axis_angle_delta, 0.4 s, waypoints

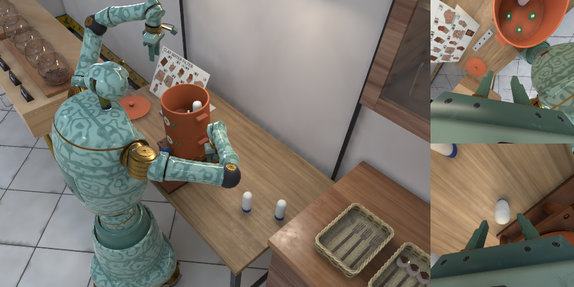R 461 -198 136, 0 0 -100, -86 51 1, 62. L 410 158 570, -6 10 -99, -85 -52 0, 39. Base. Camera -256 -1067 1429, 44 54 -72, 77 -64 -1

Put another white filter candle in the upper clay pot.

right position: -0.1 0.0 -5.2; rotation: 0.37 -0.93 -0.06 0.2; gripper: 6.2
left position: 0.0 0.0 0.0
base: 0.0 0.0 0.0
